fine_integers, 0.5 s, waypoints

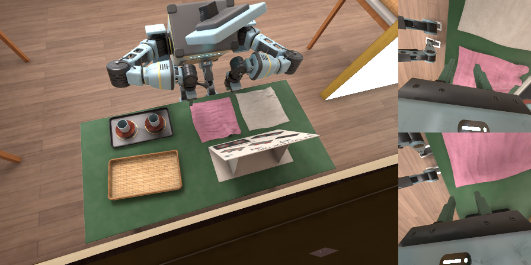R 402 -137 86, 1 -1 -100, 100 3 1, 45. L 396 103 84, 0 0 -100, 100 2 0, 45. Base. Camera 989 -262 999, -38 13 -91, 23 97 4
40173,-13650,8641,21825,22391,7,4533,39620,10331,8407,21946,22478,34,4458,0,0,0

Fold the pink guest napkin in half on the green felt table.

39982,-11856,1581,22381,21975,21,4533,40187,10395,1589,22554,21878,21,4458,1,-2,1
